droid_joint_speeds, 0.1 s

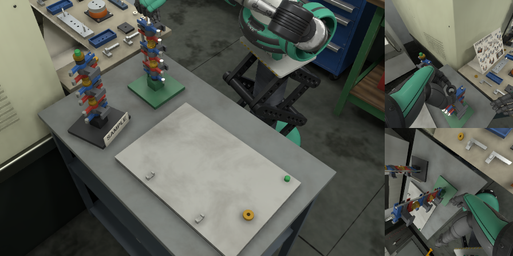R joints 0 77 30 119 122 -81 105, 404 -236 247, -2 99 -17, 40 -15 -90, 96, tips 15 -12 123, 21 106 124, 4 106 125, -13 107 122, -28 104 102. L joints 141 23 -100 89 107 -60 73, 505 -89 370, -6 -46 -89, -99 11 1, 14, tips 16 -26 125, 15 -67 125, 6 -44 67, -10 -41 60, -21 -40 54. Torso joints 229. Base. Camera 918 925 1079, -31 -55 -77, -86 50 -1

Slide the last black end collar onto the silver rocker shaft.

[0.00, -0.02, 0.01, -0.01, 0.00, -0.02, -0.01, 0.00, 0.000, 0.000, 0.000, 0.000, 0.000, 0.000, 0.000, 0.000, 0.000, 0.000, 0.000, 0.000, 0.000, 0.000, 0.000, -0.07, 0.02, -0.06, 0.14, -0.13, 0.12, 0.12, 1.00, 0.000, 0.000, 0.000, 0.000, 0.000, 0.000, 0.000, 0.000, 0.000, 0.000, 0.000, 0.000, 0.000, 0.000, 0.000, 0.000, 0.000, 0.000, 0.00]
